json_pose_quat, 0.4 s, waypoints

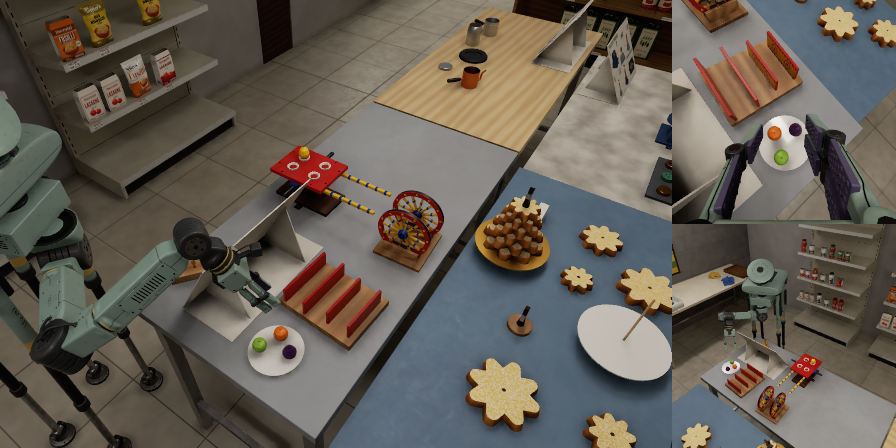R 806 -67 214, 51 15 -85, 44 -89 10, 51. Base. Camera 1090 -729 1140, -12 70 -70, 99 17 0
{"arm": {"position": [0.806, -0.067, 0.214], "rotation": [0.014, -0.933, -0.231, -0.276], "gripper": 0.051}, "base": [0.000, 0.000, 0.000]}

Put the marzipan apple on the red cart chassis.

{"arm": {"position": [0.769, -0.099, 0.092], "rotation": [0.062, -0.933, -0.209, -0.285]}}
